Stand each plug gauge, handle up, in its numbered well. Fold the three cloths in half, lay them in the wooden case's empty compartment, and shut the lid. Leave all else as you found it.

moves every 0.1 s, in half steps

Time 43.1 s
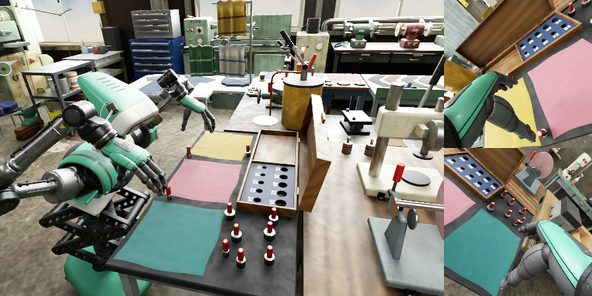C528 R446603396500600499599500483096t515488623i521606624m504606625r487607622l472604602e354603389 L471615505501600500402501517096t515512623i521394624m504394625r487393622l472396602e448597590

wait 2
Li501500500r500511501l500502501
Li502500500m501500500r500542494l502524507
Li502500500m502500500r502564467l506554496
Lr503551448l507561468
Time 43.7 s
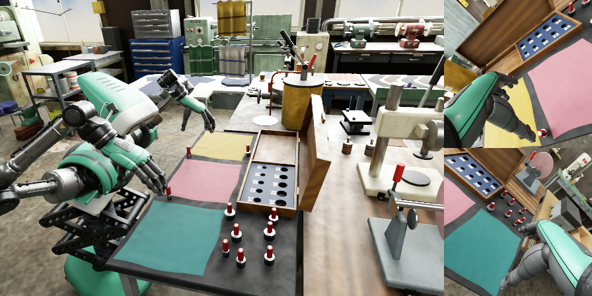C528 R446603396500600499599500483096t515488623i521606624m504606625r487607622l472604602e354603389 L471615505501600500401501517096t515512623i523395624m505394625r488437614l474423609e448597590

Ll504538454
Li501500500l502511463
Ll500500483
Lr500500495l501500494
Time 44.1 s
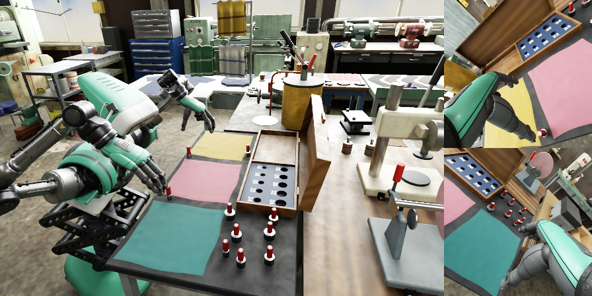C528 R446603396500600499599500483096t515488623i521606624m504606625r487607622l472604602e354603389 L471615505501600500401501517096t515512623i524395624m506394625r490460571l479461562e448597590

Ll500500498
Ri501500500r500489501l500498501 Lr500499497
Ri502500500m501500500r500458494l502476507
Ri502500500m502500500r502437467l506446496
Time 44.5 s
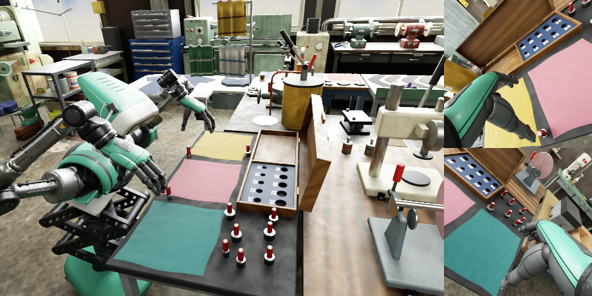C528 R446603396500600499599500483096t515488623i522605624m504606625r487590622l472598605e354603389 L471615505501600500401501517096t515512623i524395624m506394625r490460567l479461560e448597590

Rm502500500r503449447l507439468
Rr502476456l505461455
Rr501496479l501489465
Rl500501483
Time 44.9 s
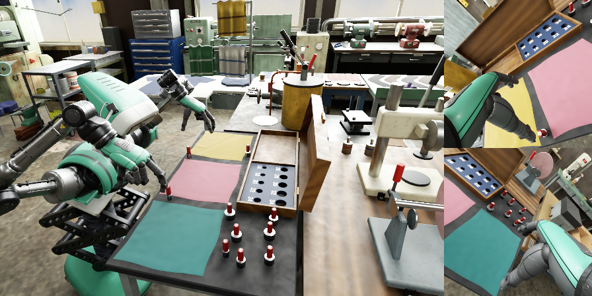C528 R446603396500600499599500483096t515488623i523606624m506606625r490539571l478538566e354603389 L471615505501600500401501517096t515512623i524395624m506394625r490459567l479461560e448597590

Rr500500498
Rr500501496l501500497
R498504498502500500500
R493512497504500499500r500500498
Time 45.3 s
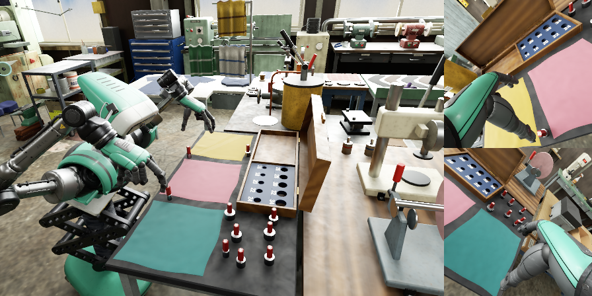C528 R445603396500600500599500483096t515488623i523606624m506606625r490540567l479539560e354604389 L471615505501600500401501517096t515512623i524395624m506394625r490459567l479461560e448597590

R491520495508500499500r500500499
R491526497510500498500
R494532503512498498500e499542484
R498538511514496500500e503546483
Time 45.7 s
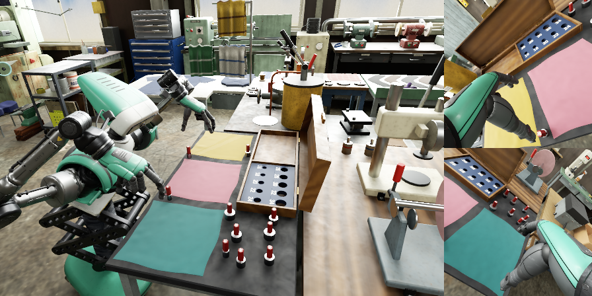C528 R444609395501600507599500484096t515488623i523606624m506606625r490540566l479539560e354612385 L471615505501600500401501517096t515512623i524395624m506394625r490459567l479461560e448597590

R503540520514494500500e515554479
R509540531512490500500e527556477
R514538546510486500500e539558477
R518534562506482499500e549556478
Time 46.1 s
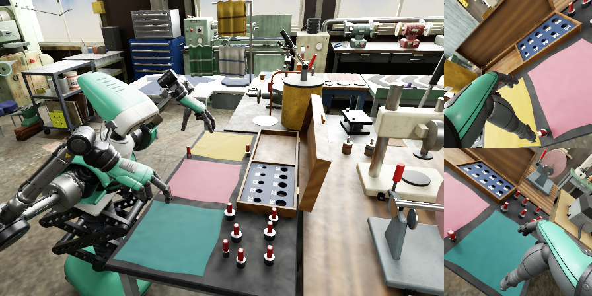C528 R446617402501599516600501491096t515488623i523606624m506606625r490540566l479539560e359624381 L471615505501600500401501517096t515512623i524395624m506394625r490459567l479461560e448597590

R520528574504478499500e558546482
R520520582500476500500e565532487
R516516585496478499500e569524491
R512508585491478497500e566508497 Le496496503
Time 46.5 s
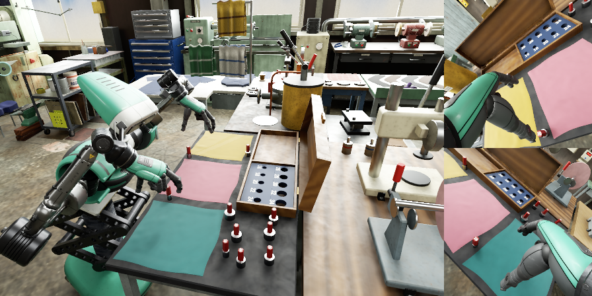C528 R450622419499599516600500507096t515488623i523606624m506606625r490540566l479539560e372632378 L472615505501600500401501517096t515512623i524395624m506394625r490459567l479461560e448596590

R508506584488478498500e563496500
R505504578485480496500e559488502
R501502569487482496500e550486506
R497502553488486498500e539484506
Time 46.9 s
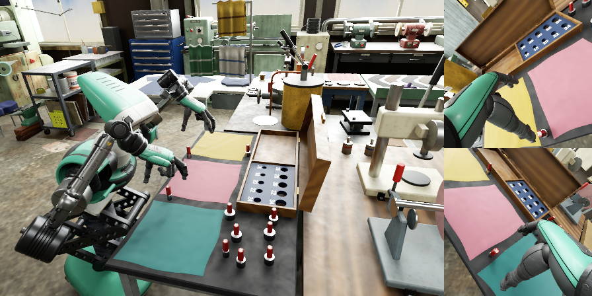C528 R451624435499600506598500522096t515488623i523606624m506606625r490540566l479539560e385630379 L472615505500600500401500517096t515512623i524395624m506394625r490459567l479461560e448596590

R497500541489490498500e529484505 L498496500
R496500527493494497500e517486505
R496500515496496499500
hold
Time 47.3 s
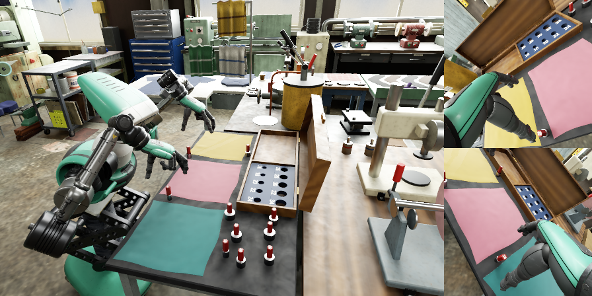C528 R451624441500600500596500527096t515488623i523606624m506606625r490540566l479539560e389628380 L471615505501600500401501517096t515512623i524395624m506394625r490459567l479461560e448596590

hold
R500500500t500501500i500497501m500499500 L498500500500502500500t500499500i500503501m500501500
R500502500t500506501i500490501m500493500 L496504501500506500500t500494501i500510501m500507500
R500504500t500512501i500485501m500488500 L494506503500508500500t500488501i500515501m500512500
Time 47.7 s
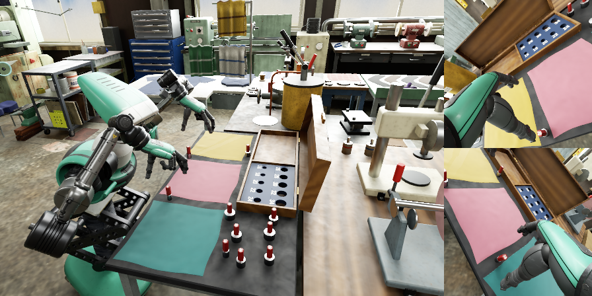C528 R451624441500600500596500527096t515488623i523604625m506606625r490540566l479539560e389628380 L471615505501600500402501518096t515512623i524396625m506394625r490459567l479461560e448597591

R500506500t500514501i501488500m500488500 L493506505500512500500t500486501i500512500m500512500
R498508500t500512500i501490500m500488500 L491508506500516500500t500488500i500511500m500512500
R498510500t500510500i500489500m500488500 L489512506500518500500t500489500i500511500m500512500
R500512500t500511500i500488500m500488500 L487514506500522500500t500487500i500511500m500512500
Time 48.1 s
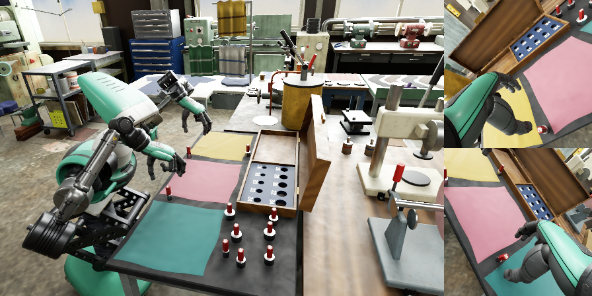C528 R451626441500600500596500527066t515505624i524585626m506588625r490540566l479539560e388628379 L469617506501600500404501530066t515494624i524415626m506412625r490459567l479461560e448600594

R500514500t500513500i500489500m500488500 L485514509500524500500t500487500i500511500m500512500
R498514500t500511500i500495500m500489500 L486516511500526500500t500489500i500505500m500511500
R498514500t500503500i500496500m500495500 L486516511500528500500t500497500i500505500m500505500
R500516500t500502500m500496500 L483518509500528502500t500498500m500504500
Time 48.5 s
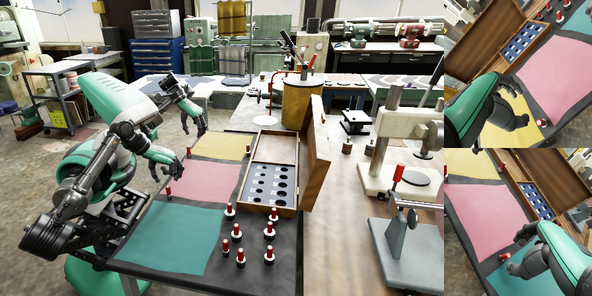C528 R451629441500600500596500527042t515518624i524575626m506575625r490540566l479539560e386629379 L466620508501600500412501547042t515481624i524425626m506425625r490459567l479461560e447605599

R500516498t500499500m500499500 L483516509498526502500t500499500i500503500r500500499
R498516498t500508499i500495499m500495499r500500499l500500499 L485516509498526500500t501489498i499506499m500506498r500500497l500500498
R498514500502500500500t500502500i500499500m500499500r500501500 L485516509500528500500t500499500i500501500m500501500r500500499l501500500
R498514500t500506499i500497499m500497499r500500499 L483520509500528500500t500501500i500498500m501499500r500500501
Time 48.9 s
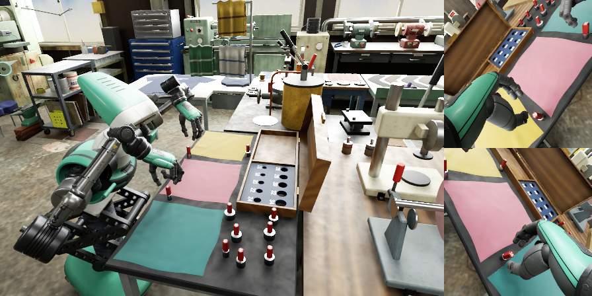C528 R451633441500600500596500527035t515521624i524571625m506572625r490540566l479539559e383630378 L463624510501600500423501564031t516476624i523430625m506429624r490459565l479461559e446610605

R500516500t500499500i500502500m500502500r500500501 L483522509500528500500l500500501
R500516500l500500501 L486524511500524500500
R498514500 L489528508500520502500
R498514500 L492528503500514502500
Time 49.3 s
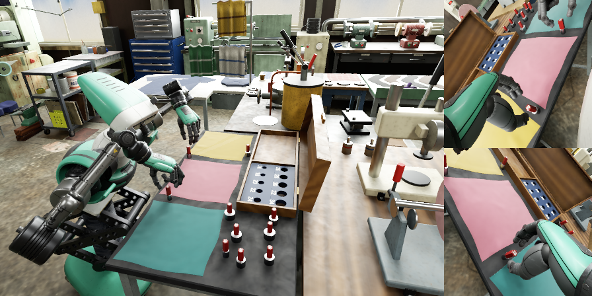C528 R451636441500600501596500527037t515521624i524573625m506573625r490540567l479539560e380631378 L460630512500600500436500577038t515480624i524427625m507427625r490460566l479461560e444616609

R500514500r500500499 L494528503500508500500e488510516
R500512500 L496528503e488506514
R498508500 L498528500e495510509
R498506500 L500524500
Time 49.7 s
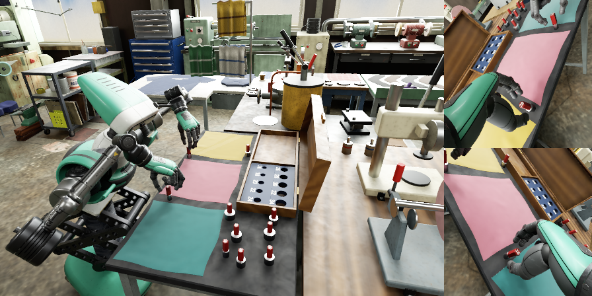C528 R450639441500600501596500527037t515521624i524573625m506573625r490540566l479539560e378631378 L460636512500600500439500579038t515480624i524426625m507427625r490459566l478461560e443618612

R500506500 L500520500
R500504500 L500516500
R500502500 L500510500
L498504500
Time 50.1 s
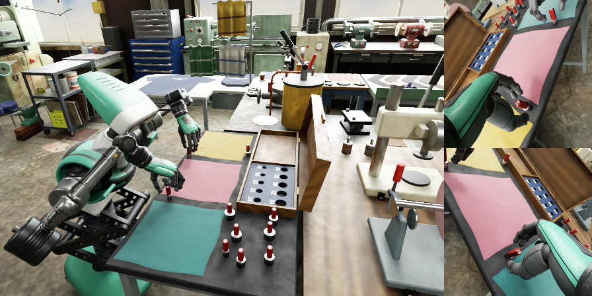C528 R451640441500600501596500527037t515521624i524573625m506573625r490540566l479539560e377631378 L460639512500600500439500579038t515480624i524426625m507427625r490459566l478461560e443620612

hold
L500500500
hold
Rt500502500i500498500m500498500 Lt500497500i500503500m500502500
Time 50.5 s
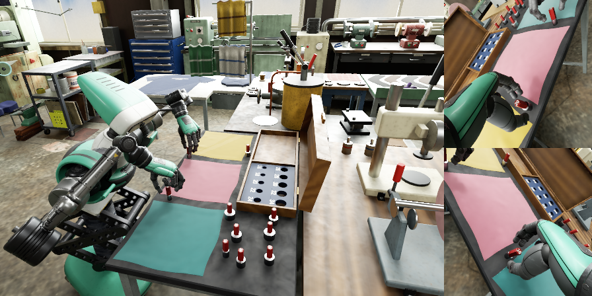C528 R451640441500600501596500527037t515521624i524573625m506573625r490540566l479539560e377631378 L460640512500600500439500579038t515480624i524427625m507427625r490459566l478461560e443620612

Rt500504500i500496500m500496500 Lt500495500i500505500m500504500
Lt500495500i500505500m500504500
Rt500504500i500496500m500496500 Lt500496500i500505500m500504500
Rt500503500i500496500m500496500 Lt500496500i500505500m500504500
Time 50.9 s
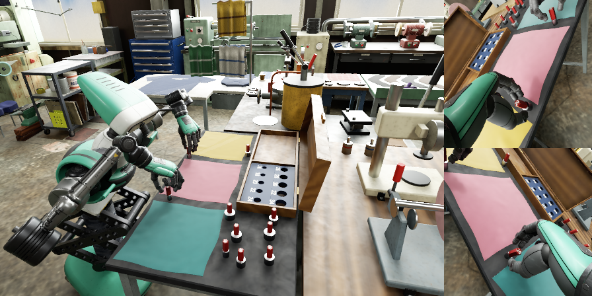C528 R451640441500600501596500527028t515525624i524568625m506569625r490540566l479539560e377631378 L460640512500600500439500579027t515474624i524433625m507432625r490459566l478461560e443620612

Rt500503500i500496500m500496500 Li500505500m500504500
Rt500503500i500496500m500496500 Lt500497500i500505500m500504500
Rt500503500i500496500m500496500 Lt500496500i500505500m500504500
Rt500503500i500496500m500496500 Li500506500m500504500
